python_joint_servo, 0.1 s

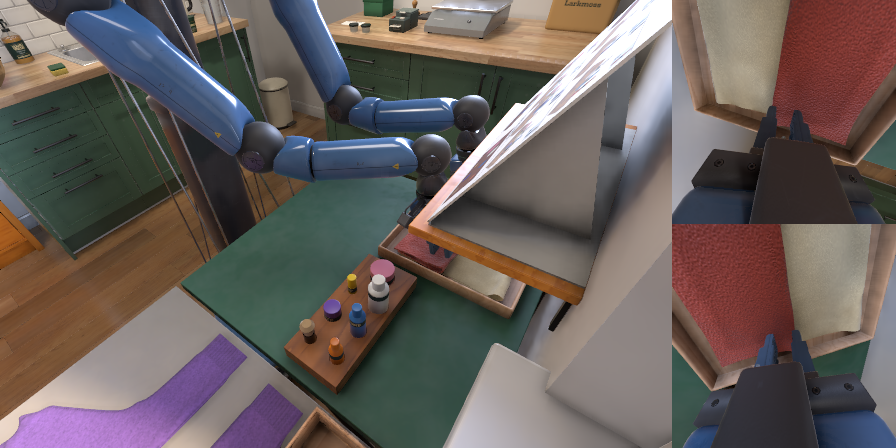R joints -30 35 59 -7 -82 -60, 615 70 47, 24 1 -97, 97 0 24, 23. L joints 5 21 82 1 -89 -94, 615 257 49, 25 0 -97, -97 -1 -25, 23. Torso joints 690. Base. Camera 781 -453 608, -49 55 -68, 79 61 -7
right.servo_j([-0.532, 0.613, 1.029, -0.116, -1.428, -1.039])
right.gripper.move(0.023)
left.servo_j([0.086, 0.365, 1.439, 0.021, -1.556, -1.648])
left.gripper.move(0.023)
torso.move(0.690)
base.move(0.000, 0.000, 0.000)

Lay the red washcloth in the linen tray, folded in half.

right.servo_j([-0.534, 0.607, 1.051, -0.117, -1.444, -1.039])
left.servo_j([0.087, 0.361, 1.456, 0.022, -1.569, -1.648])
